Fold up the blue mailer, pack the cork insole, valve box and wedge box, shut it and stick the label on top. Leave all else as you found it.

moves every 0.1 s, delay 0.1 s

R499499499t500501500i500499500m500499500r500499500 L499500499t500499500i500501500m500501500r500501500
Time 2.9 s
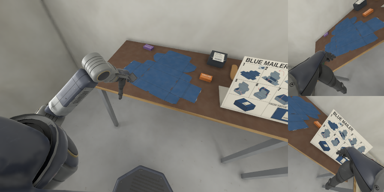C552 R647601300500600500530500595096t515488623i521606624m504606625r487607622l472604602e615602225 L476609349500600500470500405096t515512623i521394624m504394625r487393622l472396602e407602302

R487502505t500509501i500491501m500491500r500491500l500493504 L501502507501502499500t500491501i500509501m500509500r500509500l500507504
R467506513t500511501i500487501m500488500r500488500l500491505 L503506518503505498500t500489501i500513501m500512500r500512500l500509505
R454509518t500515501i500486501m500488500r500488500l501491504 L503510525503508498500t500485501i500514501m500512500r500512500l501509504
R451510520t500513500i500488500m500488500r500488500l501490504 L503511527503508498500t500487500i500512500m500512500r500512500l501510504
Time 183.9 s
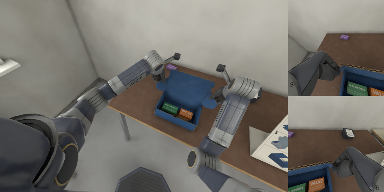C552 R590624346471592528590516540000t515537624i517550625m504551624r488550622l473548609e552623267 L529625377540592492520483403000t515462625i519449626m504448624r488449622l473451609e447601321

R495504493504521509500 L498504492495480492500
R495504494504520509500 L499504492495480492500
R495504494504520509500 L500504492495479491500e504508494
R495504494505520510500 L500504492495479490500t502470486i499514494r501503498l501500500
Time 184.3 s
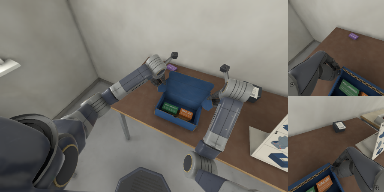C552 R588625344472586543596525512000t515536625i517550625m504551624r488550622l473548609e548625265 L529626375551586502545475415000t516463625i521450625m504447624r487448622l472451609e449605319

R494504496505520511500 L500503493494480490500
R495503497504520512500 L502502494494481489500
R495502499504520512500m501495498r500498499 L503502495494481489500t502468486i495510495r500503499
R495502500505520512500 L503501495493481489500
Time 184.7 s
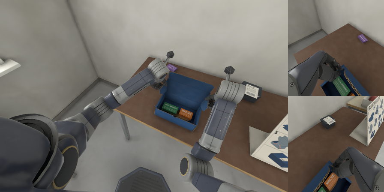C552 R586626343476579556591538485001t515535625i517549625m504552624r488550622l473548609e544625264 L530627372560579513564462433001t515464625i524451625m504447624r487447621l473451609e453609316

R495502500505520511500 L503501495494480490500
R495502499507518509500 L502502495497481490500i498513495m500507497r501505498e506506495
R493508491513511503500 L497508489505489488500
R491514483518503496500 L491514483514497487500
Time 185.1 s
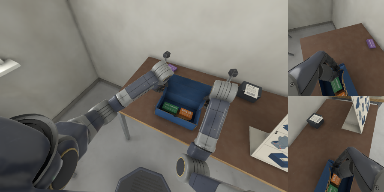C552 R584627343485573567582547468002t514534625i517550625m504553624r487552622l473548609e541624263 L530627371564573526574453451002t512464625i520449625m504445625r487445622l473450609e456610314

R490517479521499493500 L489518479518501487500t507468486i500512495
R491519480521498492500 L489520480519502488500
R492521482520495490500 L490522482519504491500e479532429
R494523484518493488500 L490524484519507494500t509467486i500511495l500501500e488526420
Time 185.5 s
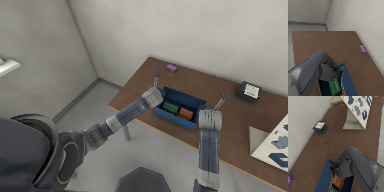C552 R580635335495550586590539482001t513535625i517549625m504553625r487552622l473548609e551635226 L526636363574550545566460436002t511465625i520451625m504445625r487445622l472450609e444629286

R495524485515492489500 L492525486518508495500
R495524487512493490500m500493497r501494497 L494524488516507496500
R495521490509494492500 L496519491512505497500
R496512494505495497500 L498511495506503498500l500501499
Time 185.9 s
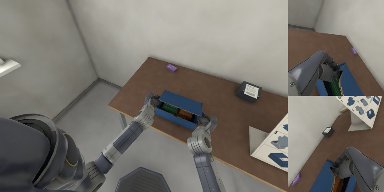C552 R578643331496536593597525494001t512535624i517549625m504553625r487553622l473548609e560632211 L524644359580536549559473424002t512465625i520449625m504445625r487446622l472450609e448634258

Rt508532487
R498503499 L500502500499502500500t509467486l496499500
hold
Lt509467485l494498501
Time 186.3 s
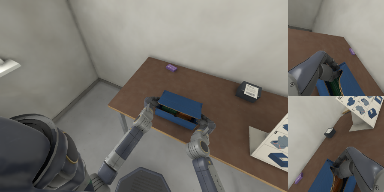C552 R578644331496533594597523497002t513534625i517549625m504553625r487552622l473548609e562631207 L523645358580533550558477422002t513464625i520449625m504445625r487447622l475451608e454634248

Rt504519494i502492497m500496498r501497499 Lt505481493i500507497m500504498r500502499l497499501
Rt500502500i500499500m500499500r500499500 L500501499t500498500i500501500m500501500r500501500l499500500
R498502499t500499500i499501500m500501500r500502500l500501500 Lt500502500i500499500m500499500r500499500l499499500
Rt500498500i499503500m500503500r500503500l499502500 Lt500502500i499498500m500497500r500497500l499498500
R496499494500499502500t500498499i499504500m500505500r500505500l499504500 L498498495499501498500t500502500i500493501m500495500r500495500l500498500
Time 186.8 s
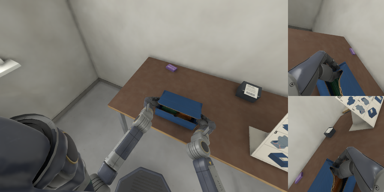C552 R578645330494533594597524497006t512531625i517550625m504554625r487554622l474549608e562631207 L523645358580534549558476422007t513468625i520447626m504444625r487445622l476451608e454634248

R490495482502501504500t501495499i498513501m500508500r500508499l499510500 L491494483498499496500t501505499i500490499m500492500r500491500l497488501
R492493473503502505500t502488499i499523498m500513500r500512500l499520501e517490479 L482492478497498495500t502513499i500482499m500486500r500486500l496476501
R502494472502501505500t502490500i503521498m500509500r501509499l499516501e517487477 L475493484498497496500t502519499i500480499m500481500r501485500l496473501
R512496475501501503500t502496500i503512499m500508500r500510500l500513500e513486476 L471496496t501523500i500476500m500479501r501480500l498473501
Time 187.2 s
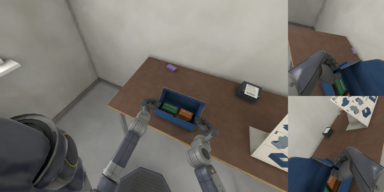C552 R576643321494530595595530496031t514521624i517568624m504567625r487565622l473566609e568627199 L516643352581530550558469425034t514479625i520430625m504430625r487432622l472429609e460630234

R523498479t501502500r500506500l500507500e508486475 L468499507500499499500t501523500i501476500m500477501r500477500l500476498
R522497484498498494500i502499501e500489478 L471499513502503505500t500515500m500483500
R509491488492494482500e500492486 L482497512507511516500r500487499l501492497
R497488491488491473500e507494494 L492495510511516525500
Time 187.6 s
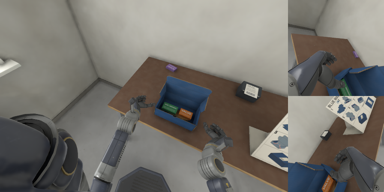C552 R584642314494533594597524497033t515523624i520571625m504570625r487571622l473573609e570623191 L505642355581534548557475422077t515500625i521407625m504408626r487410622l472407608e456630235

R493486492486489469500i501499500e512494497 L495495509513517528500
R493487492486489469500e514494498 L495496509513518529500
R493487493487490470500e514494499 L496496508512518529500
R493487493487490470500e514494499 L496496508512517529500
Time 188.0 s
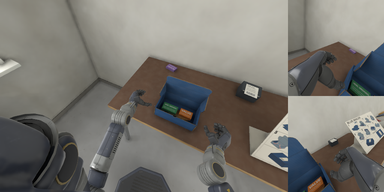C552 R581636310502556583596475515032t515523624i521570625m504570625r487571622l473573609e576619188 L503641359571562535533515407080t514501625i521406625m504406625r488406621l473406607e451633244

R492487493486490469500e514493499 L496496508513517528500
R491487493487490469500e514493500 L496496508513518528500
R490487494488490471500e514494501 L497497507513519527500
R487484498489492473500e509500506 L498501506512521524500
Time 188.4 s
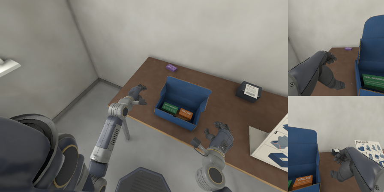C552 R578631307519567572572441537032t515523624i521570625m504570625r487571622l473573609e582616188 L501641363549581533495540408080t514501625i521406625m504406625r488406621l473406607e451634252

R481479506492494477500e500510516 L500504504510525518500
R475474514496496482500e491519525 L501507503508529512500
R470471520499498486500e482525533 L502509501507533507500
R468469522500498487500e475526537 L503510501507535504500
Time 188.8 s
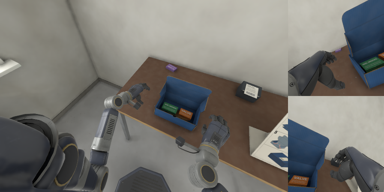C552 R569620312534565568549426546032t515523624i521570625m504570625r487571622l473573609e578624199 L501644364545586523450546426080t514501625i521406625m504406625r488406621l473406607e451635262

R468469523500498487500 L504510501507535503500
R468470523501499488500 L505509500507535503500
R467473523502498489500 L506509499506535503500
R465480523503497491500 L506510498506535501500
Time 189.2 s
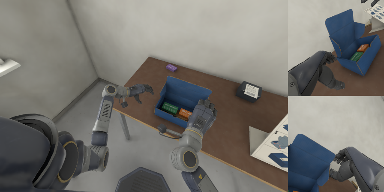C552 R555607322544557569534418546032t515523624i521570625m504570625r487571622l473573609e565633215 L504649364549587506419548467080t514501625i521406625m504406625r488406621l473406607e450632280

R462489524505496493500 L507510496506535499500
R460496525507496494500 L509511495506535497500
R460499525508496495500 L510511494506535496500
R459499526508495496500 L508508495504528497500
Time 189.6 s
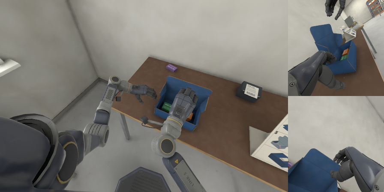C552 R540603333545548575524412541032t515523624i521570625m504570625r487571622l473573609e556634224 L507653362551585490415552511080t514501625i521406625m504406625r488406621l473406607e449625296

R459500526508495496500 L503504497502514499500
R467500520506496497500
R484499508
R497499500501499500500
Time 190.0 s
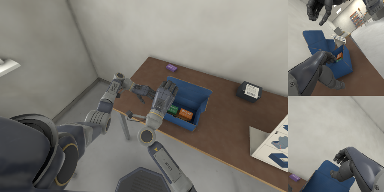C552 R524603343543538582517407534032t515523624i521570625m504570625r487571622l473573609e545634233 L509655360550585482420553528080t514501625i521406625m504406625r488406621l473406607e451617306

hold
hold
hold
hold
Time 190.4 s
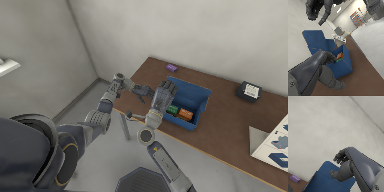C552 R524603343543537582517407533032t515523624i521570625m504570625r487571622l473573609e545634233 L508655361550585483420553528080t514501625i521406625m504406625r488406621l473406607e450618307

L501499499
hold
L501498498
hold
hold
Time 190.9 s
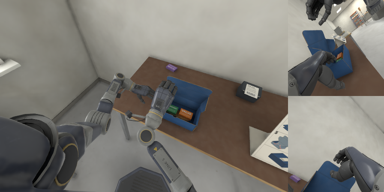C552 R524603343543537582517407533032t515523624i521570625m504570625r487571622l473573609e545634233 L509654360550585483420553528080t514501625i521406625m504406625r488406621l473406607e450618306

R515503484499506514500t500501500i500499500m500499500r500499500l500499500 L495489499498492502500t501498500i500504500m500503500r500504500l500504501
R530506469499511528500t500505499 L489478499497483504500t501489500i500512500m500512500r500513500l500512502
R534508462498513532500t500501500i500501500m501500500 L490478497496475506500i500512500r500513500l500513501
R535508461498513533500i500499500m500499500 L495482496495470507500t500490500i500512500m500512500r500513500l500510500
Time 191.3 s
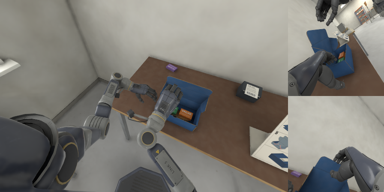C552 R532605334539549578544416531029t515526624i521570625m504569625r487570622l473572609e548634230 L506649361549587489414550512067t515495625i521414625m504413625r488413621l473415610e448624296

R535509464498513533500m500500501 L498485496494469507500t500490500i500512500m500512500r500512500l499509499
R536512469497514533500i500499500m499500500 L499485497493468506500t500490500i500512500m500512500r500511500l499505500
R537516477497514533500 L499487496493468505500t500490500i500505500m500505500r500505500l500505500
R537520484498514533500 L500489494492468504500t500495500i500501500m500502500r500504500l500503500
